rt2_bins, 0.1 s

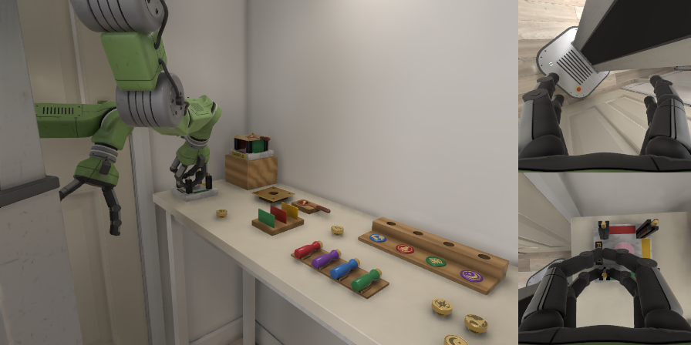R 463 -34 58, 27 42 -87, 83 -55 0, 0, tips 18 -8 142, 18 3 141, -18 12 145, -18 -13 145. L 115 31 50, -53 2 -85, -65 64 41, 126, tips 18 74 147, 18 -74 147, -18 -74 147, -18 74 147. Base. Camera -425 -572 370, 91 31 -27, 32 -95 1

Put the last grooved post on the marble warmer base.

0 128 128 128 128 128 128 241 128 123 130 128 134 131 128 135 131 128 122 131 128 128 128 128 128 128 0 128 128 128 128 128 128 128 128 128 128 128 128 128 128 128
